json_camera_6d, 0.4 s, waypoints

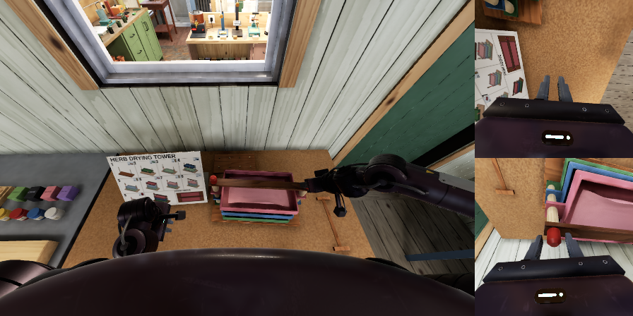R 283 101 622, -9 18 98, -98 16 -12, 45. L -249 248 575, 0 53 85, -1 85 -53, 16. Base. Head 0 54. Camera 844, 0 -58 -81
{"right": {"position": [0.283, 0.101, 0.622], "rotation": [0.179, 0.970, -0.166, -0.980, 0.160, -0.117], "gripper": 0.045}, "left": {"position": [-0.249, 0.248, 0.575], "rotation": [1.000, 0.004, -0.005, -0.006, 0.847, -0.531], "gripper": 0.016}, "base": [0.000, 0.000, 0.000], "head": [-0.001, 0.951]}

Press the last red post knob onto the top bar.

{"right": {"position": [0.286, 0.096, 0.593], "rotation": [0.181, 0.969, -0.167, -0.979, 0.162, -0.121], "gripper": 0.085}, "left": {"position": [-0.249, 0.248, 0.574], "rotation": [1.000, 0.005, -0.004, -0.006, 0.847, -0.532], "gripper": 0.056}, "base": [0.000, 0.000, 0.000], "head": [-0.001, 0.951]}
